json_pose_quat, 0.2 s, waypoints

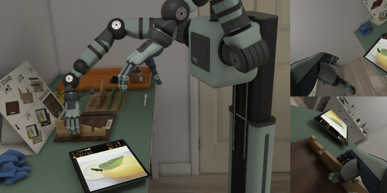R 585 -191 48, -4 -1 -100, 30 95 -2, 42, tips 13 12 105, 17 67 105, 3 67 105, -11 66 102. L 467 312 379, 0 0 -100, -100 0 0, 81, tips 13 10 103, 18 -89 104, 3 -89 105, -11 -90 102. Base. Camera 734 1133 688, -30 -88 -37, -94 34 -6
{"right": {"position": [0.585, -0.191, 0.048], "rotation": [0.021, -0.154, -0.988, 0.006], "gripper": 0.042, "thumb": [0.013, 0.012, 0.105], "index": [0.017, 0.067, 0.105], "middle": [0.003, 0.067, 0.105], "ring": [-0.011, 0.066, 0.102]}, "left": {"position": [0.467, 0.312, 0.379], "rotation": [0.001, 0.707, -0.707, -0.001], "gripper": 0.081, "thumb": [0.013, 0.010, 0.103], "index": [0.018, -0.089, 0.104], "middle": [0.003, -0.089, 0.105], "ring": [-0.011, -0.090, 0.102]}, "base": [0.000, 0.000, 0.000]}

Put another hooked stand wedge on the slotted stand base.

{"right": {"position": [0.585, -0.191, 0.074], "ring": [-0.011, 0.067, 0.102]}, "base": [0.000, -0.001, 0.001]}
